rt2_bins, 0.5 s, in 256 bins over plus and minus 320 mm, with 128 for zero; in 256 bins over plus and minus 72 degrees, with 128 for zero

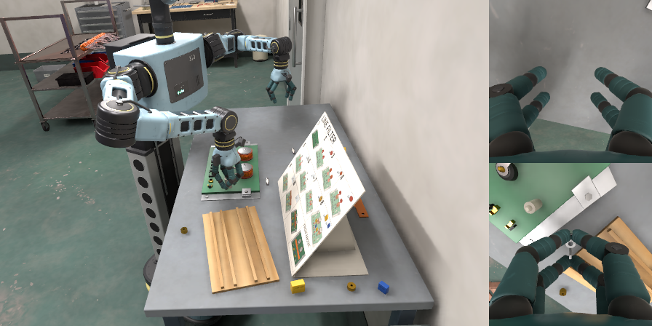R 366 -168 80, 0 -1 -100, 99 -15 0, 0, tips 19 -6 131, 19 8 131, -19 5 130, -19 -5 130. L 300 401 150, 0 0 -100, -69 -73 0, 56, tips 18 36 131, 19 -36 131, -19 -36 131, -19 35 131. Base. Camera 882 -922 713, -44 73 -53, 87 48 -6

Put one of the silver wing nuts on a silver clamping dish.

0 123 168 129 128 128 221 255 128 128 128 128 128 128 128 128 128 128 128 128 128 128 128 128 128 128 127 128 128 128 128 128 128 128 128 128 128 128 128 128 128 128
